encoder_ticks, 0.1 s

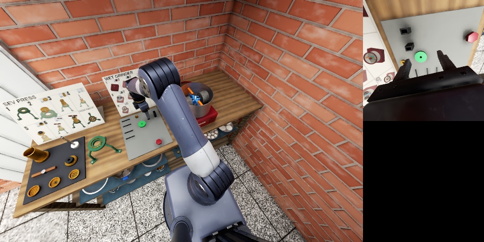R joints -22 51 67 0 62 94, 567 204 136, -1 -1 -100, -95 -31 1, 70. Torso joints 541. Base. Camera 11 132 757, 55 -18 -81, -31 -95 0
1797,2634,2811,2043,2753,3118,70,541,0,0,2048

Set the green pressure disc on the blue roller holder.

1768,2704,2765,2047,2726,3020,70,541,0,0,2048
